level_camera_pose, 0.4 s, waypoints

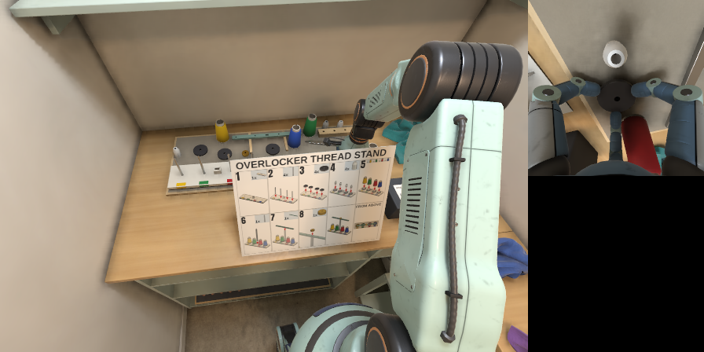R 298 684 542, 1 100 6, 63 -5 77, 47, tips 0 -32 134, 27 16 133, -27 15 132. Base. Camera 707, 0 81 58, 100 0 0
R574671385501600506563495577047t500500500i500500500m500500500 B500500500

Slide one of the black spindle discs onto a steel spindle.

R566654384500600506555495583032t500505498i493496497m507497497
